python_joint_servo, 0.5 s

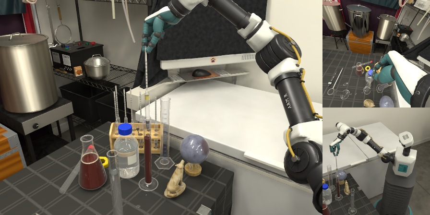R joints 31 123 66 -74 81 -136, 372 -583 551, 38 21 -90, 49 -87 0, 0, tips 15 35 124, 17 53 126, 6 44 71, -10 40 63, -21 39 57. Torso joints 246. Camera 464 205 744, -16 -88 -45, -99 17 0
arm.servo_j([0.535, 2.140, 1.150, -1.296, 1.413, -2.378])
arm.gripper.move(0.000)
arm.move_thumb(0.015, 0.035, 0.124)
arm.move_index(0.017, 0.053, 0.126)
arm.move_middle(0.006, 0.044, 0.071)
arm.move_ring(-0.010, 0.040, 0.063)
arm.move_little(-0.021, 0.039, 0.057)
torso.move(0.246)

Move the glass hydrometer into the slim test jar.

arm.servo_j([0.620, 2.069, 1.388, -1.604, 1.514, -1.958])
arm.move_thumb(0.016, 0.039, 0.124)
arm.move_index(0.017, 0.049, 0.125)
